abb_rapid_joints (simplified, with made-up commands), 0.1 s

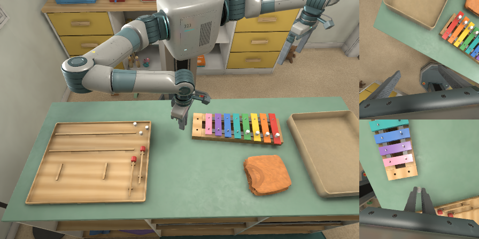R joints 107 51 -103 122 -81 85 27, 506 -249 899, 0 -1 -100, 68 -74 0, 15. L joints 110 65 -81 127 -67 106 -100, 431 333 1026, 1 0 -100, 24 -97 0, 128. Torso joints 589. Base. Camera 960 -454 1658, -53 22 -82, 40 92 -1
T_ROB_R: MoveAbsJ [107.3,50.6,-103.0,121.8,-80.6,85.1,26.9], v10, fine, tool0;
T_ROB_R: g_MoveTo 15.2;
T_ROB_L: MoveAbsJ [109.6,64.6,-80.6,126.6,-66.8,106.0,-100.1], v10, fine, tool0;
T_ROB_L: g_MoveTo 128.0;
Set_torso [588.7];
Set_base [0.0,0.0,0.0];

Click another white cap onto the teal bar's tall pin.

T_ROB_R: MoveAbsJ [106.2,40.9,-102.2,116.4,-80.0,83.3,31.0], v400, fine, tool0;
T_ROB_R: g_MoveTo 10.3;
T_ROB_L: MoveAbsJ [109.6,64.6,-80.6,126.6,-66.8,105.9,-100.2], v10, fine, tool0;
